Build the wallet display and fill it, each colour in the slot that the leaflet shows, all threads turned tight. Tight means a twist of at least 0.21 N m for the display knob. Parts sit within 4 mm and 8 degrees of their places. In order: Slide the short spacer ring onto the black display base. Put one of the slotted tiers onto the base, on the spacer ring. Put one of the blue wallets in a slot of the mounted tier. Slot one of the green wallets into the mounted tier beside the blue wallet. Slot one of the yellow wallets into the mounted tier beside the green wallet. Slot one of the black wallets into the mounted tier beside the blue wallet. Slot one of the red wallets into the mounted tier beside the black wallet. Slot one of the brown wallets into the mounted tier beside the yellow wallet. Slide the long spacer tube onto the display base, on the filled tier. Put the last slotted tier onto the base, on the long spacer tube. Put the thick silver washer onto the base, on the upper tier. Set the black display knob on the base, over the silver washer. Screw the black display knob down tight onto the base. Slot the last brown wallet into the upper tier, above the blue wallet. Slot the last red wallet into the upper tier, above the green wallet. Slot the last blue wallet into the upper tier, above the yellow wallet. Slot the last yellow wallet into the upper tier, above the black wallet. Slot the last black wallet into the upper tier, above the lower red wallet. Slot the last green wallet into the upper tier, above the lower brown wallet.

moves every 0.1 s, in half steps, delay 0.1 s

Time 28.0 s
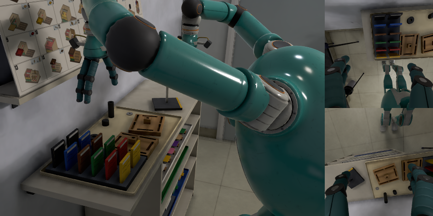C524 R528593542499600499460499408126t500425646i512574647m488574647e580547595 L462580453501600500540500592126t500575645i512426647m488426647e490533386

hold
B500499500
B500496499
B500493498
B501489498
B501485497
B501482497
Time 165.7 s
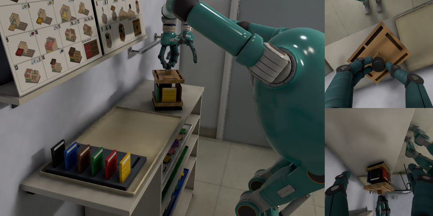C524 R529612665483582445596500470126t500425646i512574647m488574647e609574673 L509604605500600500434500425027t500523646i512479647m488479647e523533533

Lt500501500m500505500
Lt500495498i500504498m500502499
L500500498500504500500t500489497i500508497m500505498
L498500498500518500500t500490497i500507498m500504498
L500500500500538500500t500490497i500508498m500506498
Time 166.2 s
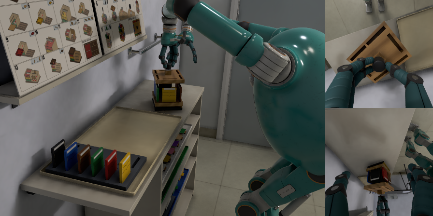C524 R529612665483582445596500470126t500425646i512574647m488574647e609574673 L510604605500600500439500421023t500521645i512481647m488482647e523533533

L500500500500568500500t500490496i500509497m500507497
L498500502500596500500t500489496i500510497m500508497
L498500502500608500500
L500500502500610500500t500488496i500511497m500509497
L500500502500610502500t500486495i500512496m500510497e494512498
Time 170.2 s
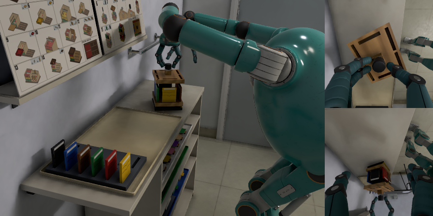C524 R529612665483582445596500470126t500425646i512574647m488574647e609574673 L510604605500600500597500476034t500526645i512475647m488475646e515550531

L500502500502390500500
L500500500502390500500
L500500500500390498500
L500498502500390498500
L500500502500390500500e508482502
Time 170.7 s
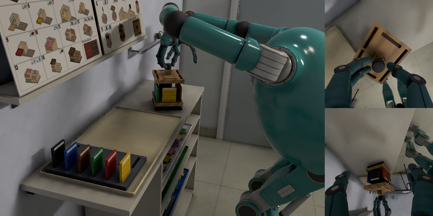C524 R529612665483582445595500470126t500425646i512574647m488574647e609574673 L510604605500600500570500571034t500526645i512475647m488475646e516547531

L498500500500390500500
L498500500500388500500
L498498500500390500500
L500500500500390498500
L500500500500390500500e508482500
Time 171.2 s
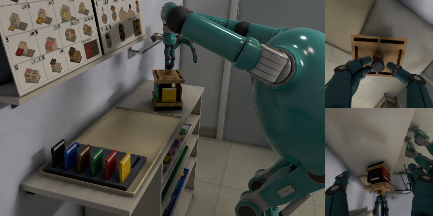C524 R529611665483582445596500470126t500425646i512574647m488574647e609574673 L509604605500600500474500597034t500526645i512475647m488475646e517543532

L500500500500390500500
L500500500500390500500
L500502498500390498500
L498500498500390500500e510480498
L500500498500390500500
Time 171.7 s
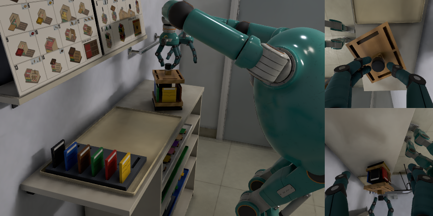C524 R529612665483582445595500470126t500425646i512574647m488574647e609574673 L509604605500600500404500527034t500526645i512475647m488475646e519539532

L502500500500390500500
L500500500500390500500
L500500500500402500500t500495500i500506499m500505500
L500500498500430500500
L500500498500458500500t500495500i500506500m500505500
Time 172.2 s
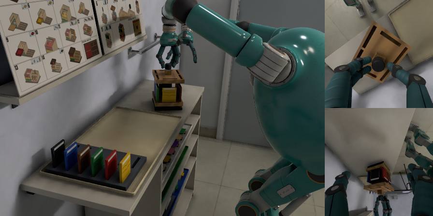C524 R529612665483582445596500470126t500425646i512574647m488574647e609574673 L509604605500600500426500433032t500525645i512476647m488476646e522535533

Lt500495500i500505500m500505500
Lt500499500i500499500m500505500
L500500500t500499500i500502500m500501500
Lt500493497i500506498m500504498
L500500500500508500500t500488496i500510497m500507497
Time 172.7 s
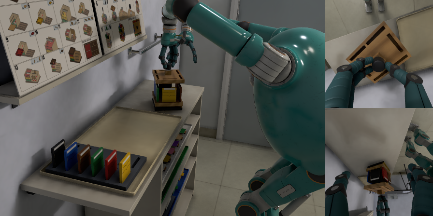C524 R529612665483582445596500470126t500425646i512574647m488574647e609574673 L509604605500600500439500421024t500522646i512480647m488481647e522534533

L500500500500524500500t500488496e502498500
L500500500500550500500m500507498
L500500502500580500500i500510497
L500500502500602500500
L500498500500610500500
